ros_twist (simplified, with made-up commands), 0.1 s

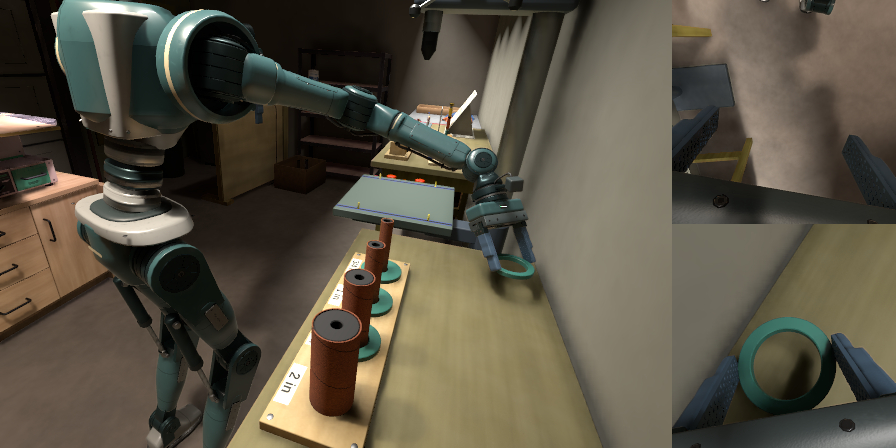R 332 -725 66, -35 -57 -74, -85 52 0, 81. L 334 55 241, 0 0 -100, 0 100 0, 110. Base. Camera -367 -781 408, 74 52 -43, 59 -80 6

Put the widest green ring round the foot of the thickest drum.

right_twist: {linear: {x: -0.108, y: 0.029, z: 0.106}, angular: {x: 0.00, y: -0.02, z: -0.48}}
right_gripper: {position: 0.077}
left_twist: {linear: {x: 0.000, y: 0.000, z: 0.000}, angular: {x: 0.00, y: 0.00, z: 0.00}}
left_gripper: {position: 0.110}
cmd_vel: {linear: {x: 0.000, y: 0.000}, angular: {z: 0.00}}
